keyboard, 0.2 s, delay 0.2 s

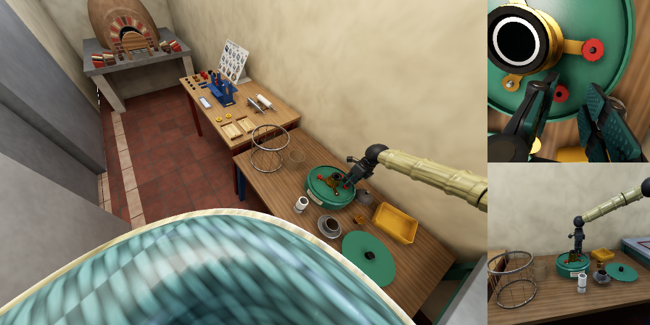R 588 776 466, 0 100 0, 91 0 41, 35. Base. Camera 1624, 0 80 61, 100 0 0

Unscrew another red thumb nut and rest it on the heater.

> d1 r1 w9 e23
